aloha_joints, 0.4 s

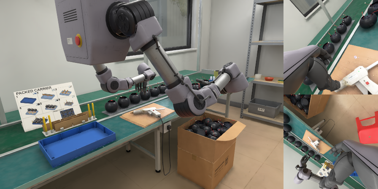R joints 16 24 94 89 -100 106, 478 -184 319, -6 98 18, 0 18 -98, 83, tips 15 -2 125, 25 96 126, 5 96 125, -15 96 122, -38 94 107. L joints 18 -4 79 -37 -79 63, 546 329 191, 0 0 -100, -48 -88 0, 62, tips 15 -8 125, 24 -86 125, 5 -85 125, -14 -86 122, -36 -86 109. Torso joints 619. Base. Camera -385 -732 605, 62 72 -29, 75 -66 -4
[0.316, -0.072, 1.376, -0.643, -1.385, 1.101, 0.65, 0.015, -0.008, 0.125, 0.024, -0.086, 0.125, 0.005, -0.085, 0.125, -0.014, -0.086, 0.122, -0.036, -0.086, 0.109, 0.273, 0.421, 1.632, 1.561, -1.741, 1.846, 0.87, 0.015, -0.002, 0.125, 0.025, 0.096, 0.126, 0.005, 0.096, 0.125, -0.015, 0.096, 0.122, -0.038, 0.094, 0.107, 0.619, 0.000, 0.000, 0.000]

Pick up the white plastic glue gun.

[0.320, -0.074, 1.390, -0.643, -1.400, 1.091, 0.65, 0.015, -0.008, 0.125, 0.024, -0.085, 0.126, 0.005, -0.085, 0.125, -0.015, -0.086, 0.122, -0.037, -0.087, 0.109, 0.274, 0.429, 1.649, 1.571, -1.741, 1.864, 0.86, 0.015, -0.002, 0.125, 0.025, 0.095, 0.126, 0.005, 0.096, 0.125, -0.016, 0.096, 0.122, -0.038, 0.095, 0.107, 0.576, 0.000, 0.000, 0.000]
